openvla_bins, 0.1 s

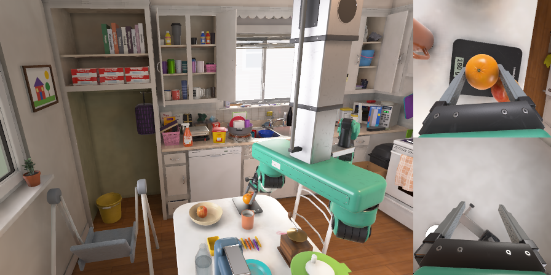R 697 -157 1186, 19 -97 17, -91 -11 39, 80. L 296 445 1750, -36 90 25, -38 -38 84, 70. Base. Camera 1780, -2 -95 -30

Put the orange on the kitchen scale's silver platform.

128 128 128 128 128 128 255 128 132 129 128 129 128 212 128 128 128
